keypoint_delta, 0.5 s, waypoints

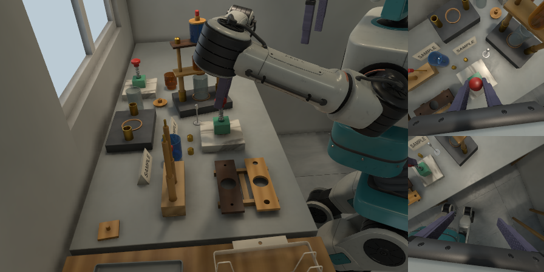R 345 348 1016, 0 100 0, 55 0 84, 128. L 34 488 835, -19 98 7, 36 0 93, 37. Base. Camera 636, -2 60 80, 100 4 0

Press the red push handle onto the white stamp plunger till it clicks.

R500500500 L498508500513500533487500467 B500500500
